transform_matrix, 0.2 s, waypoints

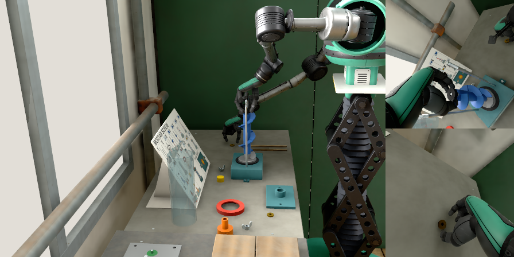R 524 -260 31, 0 0 -100, 97 -25 0, 26, tips 15 18 124, 15 75 125, 6 43 74, -10 40 66, -21 39 59. L 407 36 280, 5 22 -97, -97 23 1, 22, tips 16 -26 124, 24 -64 125, 6 -62 126, -10 -40 58, -21 -40 53. Base. Camera 165 1783 795, 25 -91 -32, -97 -25 -5
right matrix: 0.253 0.968 0.003 0.524 0.968 -0.253 -0.002 -0.260 -0.001 0.004 -1.000 0.031; gripper: 0.026; thumb: 0.015 0.018 0.124; index: 0.015 0.075 0.125; middle: 0.006 0.043 0.074; ring: -0.010 0.040 0.066; little: -0.021 0.039 0.059
left matrix: -0.222 -0.974 0.045 0.407 -0.949 0.227 0.219 0.036 -0.224 0.006 -0.975 0.280; gripper: 0.022; thumb: 0.016 -0.026 0.124; index: 0.024 -0.064 0.125; middle: 0.006 -0.062 0.126; ring: -0.010 -0.040 0.058; little: -0.021 -0.040 0.053
base: 0.000 0.000 0.000

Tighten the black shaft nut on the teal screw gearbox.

right matrix: 0.253 0.968 0.004 0.524 0.968 -0.253 -0.001 -0.261 0.000 0.005 -1.000 0.031; middle: 0.006 0.044 0.074; ring: -0.010 0.040 0.065; little: -0.022 0.039 0.060
left matrix: -0.680 -0.718 0.149 0.406 -0.701 0.696 0.157 0.036 -0.216 0.002 -0.976 0.280; gripper: 0.007; thumb: 0.016 -0.040 0.121; index: 0.023 -0.057 0.123; middle: 0.006 -0.054 0.123; ring: -0.010 -0.041 0.057; little: -0.021 -0.040 0.052
